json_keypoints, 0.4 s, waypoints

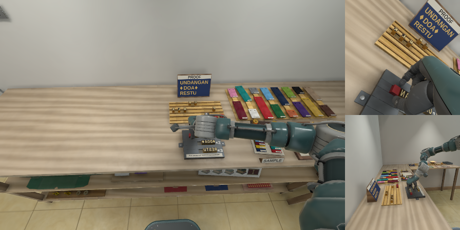R 494 -116 47, -4 0 -100, 100 -1 -4, 13, tips 15 27 124, 15 66 125, 7 43 66, -10 42 58, -22 41 53. Base. Camera 129 -8 651, 62 -3 -78, -5 -100 0
{"arm": {"points": [498.6, -116.1, 166.9, 477.8, -115.5, 47.6, 510.9, -115.9, 46.4], "thumb": [15.0, 26.5, 124.2], "index": [15.1, 66.1, 125.3], "middle": [6.9, 43.2, 65.8], "ring": [-10.0, 41.6, 58.4], "little": [-22.1, 41.1, 52.5]}, "base": [0.0, 0.0, 0.000]}

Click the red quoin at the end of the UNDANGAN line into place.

{"arm": {"points": [496.0, -115.7, 166.5, 462.8, -114.8, 50.0, 496.0, -115.2, 45.4], "thumb": [15.2, 25.9, 124.3], "index": [14.9, 65.8, 125.5], "middle": [6.2, 43.2, 72.4], "ring": [-10.1, 39.9, 64.6], "little": [-21.4, 39.4, 58.3]}}
